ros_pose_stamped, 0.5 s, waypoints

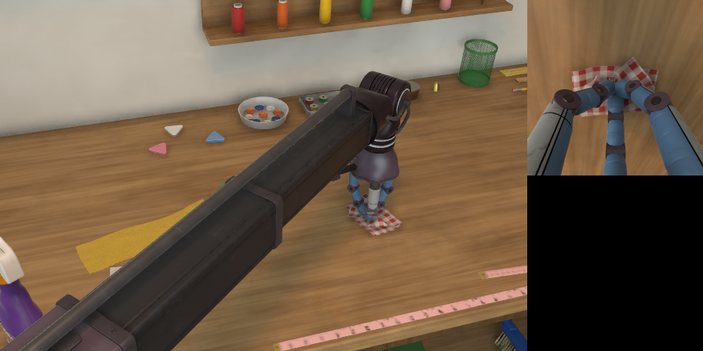R 959 -94 822, 0 0 -100, 90 43 0, 0, tips 0 -8 148, 6 4 149, -6 4 148. Camera 84 -362 1580, 69 39 -60, 49 -87 0
pose: {position: {x: 0.9589, y: -0.0945, z: 0.8218}, orientation: {x: 0.535, y: 0.845, z: 0.000, w: 0.000}}
gripper: {position: 0.0000}
thumb: {thumb_x: 0.0000, thumb_y: -0.0084, thumb_z: 0.1479}
index: {index_x: 0.0059, index_y: 0.0038, index_z: 0.1486}
middle: {middle_x: -0.0058, middle_y: 0.0043, middle_z: 0.1482}

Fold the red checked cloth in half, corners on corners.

pose: {position: {x: 0.9590, y: -0.0942, z: 0.8419}, orientation: {x: 0.535, y: 0.845, z: -0.001, w: 0.001}}
gripper: {position: 0.0521}
thumb: {thumb_x: 0.0000, thumb_y: 0.0257, thumb_z: 0.1223}
index: {index_x: -0.0343, index_y: -0.0197, index_z: 0.1069}
middle: {middle_x: 0.0320, middle_y: -0.0190, middle_z: 0.1079}
